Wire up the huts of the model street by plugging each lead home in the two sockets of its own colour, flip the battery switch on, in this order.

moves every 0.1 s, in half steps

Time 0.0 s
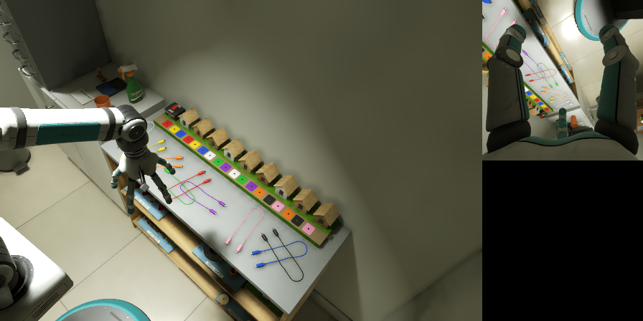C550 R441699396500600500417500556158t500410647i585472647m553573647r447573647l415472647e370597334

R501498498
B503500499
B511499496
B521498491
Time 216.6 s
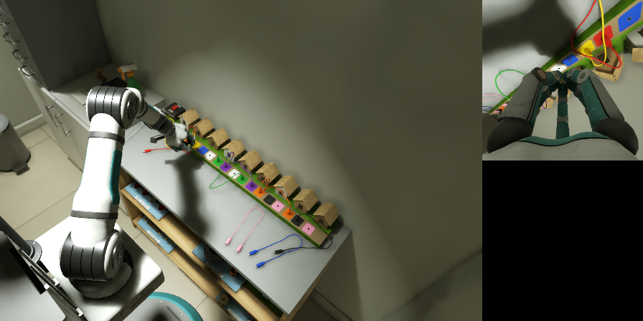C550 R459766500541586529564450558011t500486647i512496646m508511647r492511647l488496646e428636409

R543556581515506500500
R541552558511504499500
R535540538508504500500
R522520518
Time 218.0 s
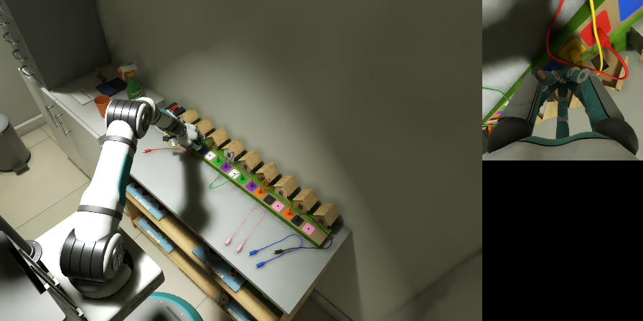C550 R468777512542584533566446552011t500486647i512496646m508511647r492511647l488496646e433654418

hold
R491482473496498499500t500497500i504499500m502503500r498503500l496499501
R484466444492498500500t500493500i507497500m504505500r496506500l493498501
R498456415484498500500t500492500i508497500m505506500r495507500l492498500
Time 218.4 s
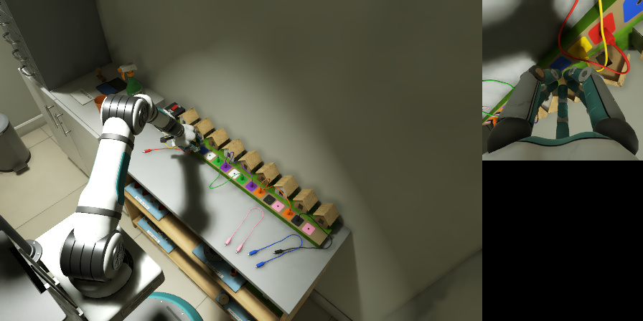C550 R466773505542586530565448555019t500482647i516495646m510514647r490514646l484495647e432648415

R520460392475500500500l494498500
R544466379471502501500m502503500
R559472377472502505500
R567478379477502510500
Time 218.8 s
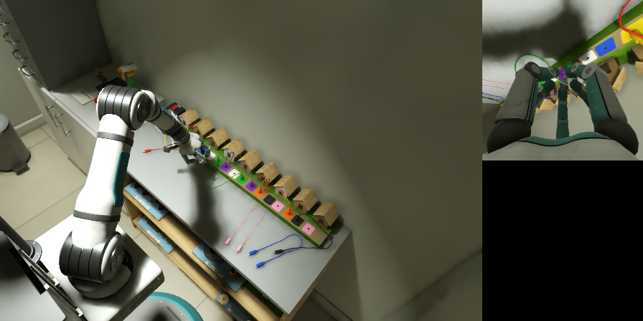C550 R475766480540591513566461564028t500478647i521493646m513517647r487518646l479493647e436634407

R571480380480502513500
R575484381486504515500
R576486382490506516500
R578486384490508516500
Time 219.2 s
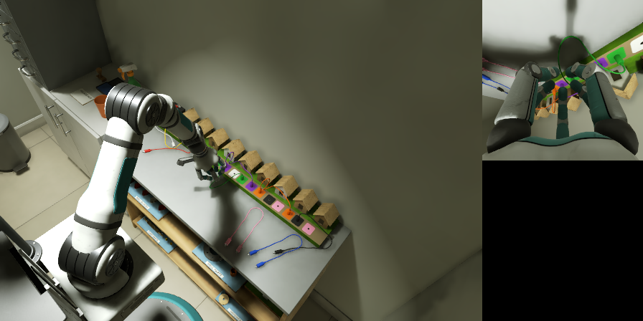C550 R491763455530595504572475565028t500478647i521493646m513518647r487518646l479493647e447624396

R579488386488508513500
R581490389486510515500
R581490389479512517500
R583490389474516522500
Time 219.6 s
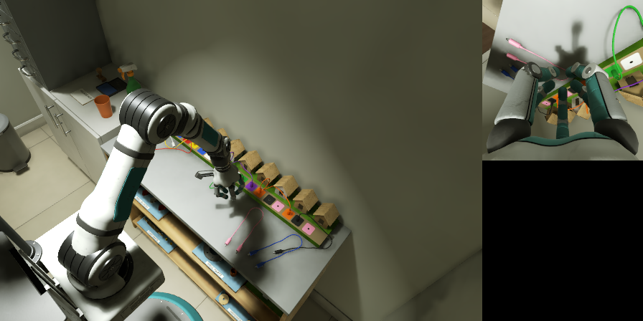C550 R507762431518598490579492561028t500478647i521493646m513518647r487518646l479493647e458621386

R584492392470518527500
R586492392470520536500
R589494391474520543500
R589498391483522547500
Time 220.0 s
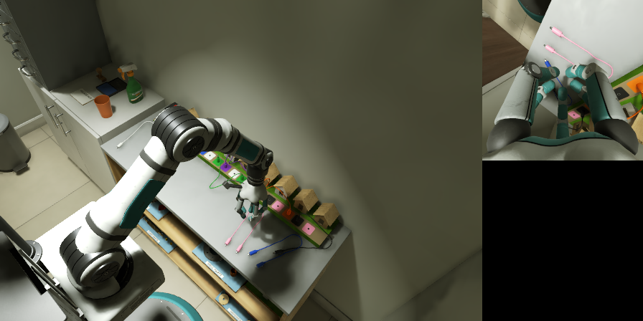C550 R525760408487595471584526548028t500478647i521493646m513518647r487518646l479493647e474628380

R587500390492522547500
R580504393502522540500
R569508400510520532500
R547512421509516519500
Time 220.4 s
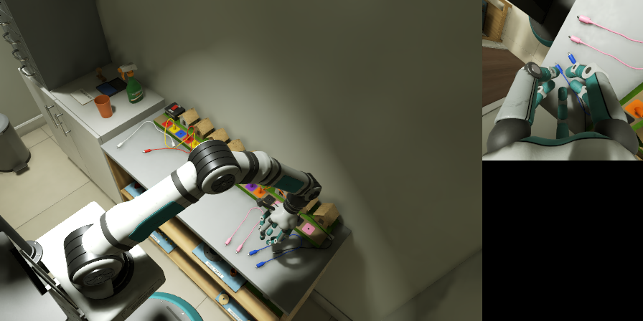C550 R541762387457588478580548536028t500478647i521493646m513518647r487518646l479493647e493641369

R526516447506510510500
R511510474
R502504492500502500500
R498498499
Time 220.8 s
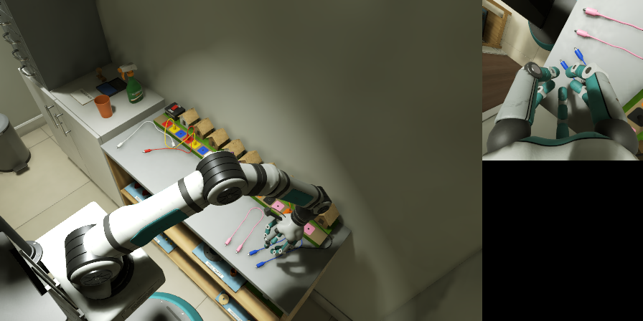C550 R543764382454587481580549534028t500478647i521493646m513518647r487518646l479493647e497645364

hold
hold
hold
R498500501
R496500501
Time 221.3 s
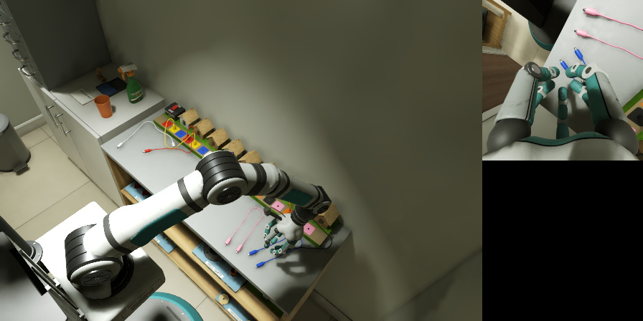C550 R543764382454587481580549534028t500478647i521493646m513518647r487518646l479493647e497645364

hold
hold
hold
R492510483
R486524467
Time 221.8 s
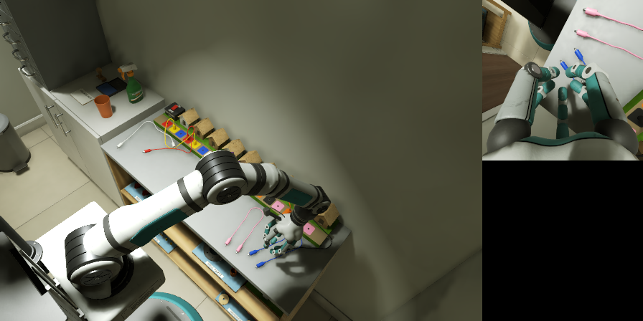C550 R542765381454587481580549534028t500478647i521493646m513518647r487518646l479493647e497645364

R483534456
R480538449
R479542447
R478540449
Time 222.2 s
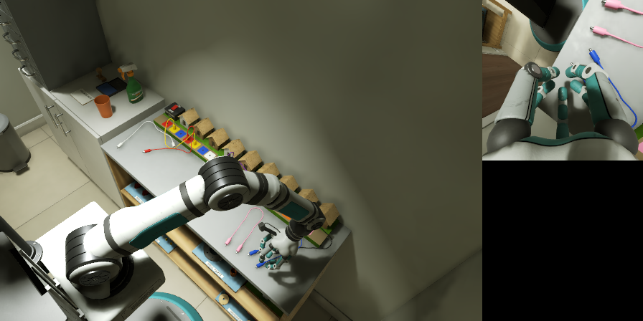C550 R538773371454587481580549534028t500478647i521493646m513518647r487518646l479493647e499646360

R481536454
R485528463
R492516477
hold
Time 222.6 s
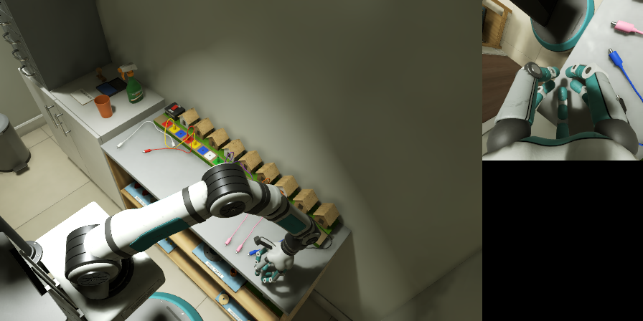C550 R536779363454587481580549534028t500478647i521493646m513518647r487518646l479493647e501647357

hold
hold
R488504555497498503500
R479512604496496507500
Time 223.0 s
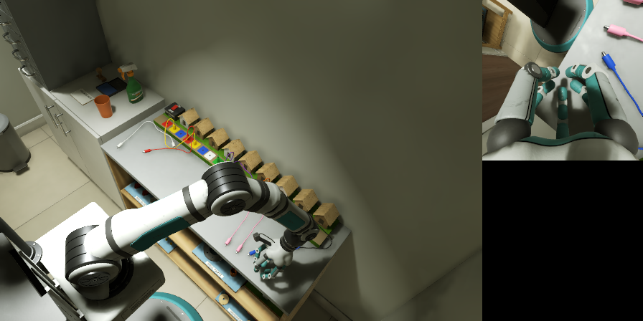C550 R534780370453586480579551534028t500478647i521493646m513518647r487518646l479493647e500648359

R477522610494494509500
R482526584496496509500
R487530557498498508500
R493530535498498506500
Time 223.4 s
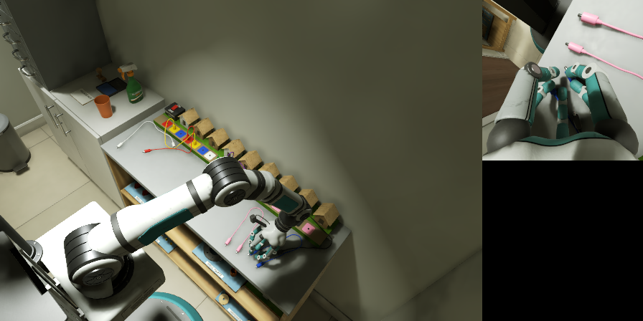C550 R531786387449582475575557535028t500478647i521493646m513518647r487518646l479493647e500659371

R495528519
R497524510
R499514502
R498506499
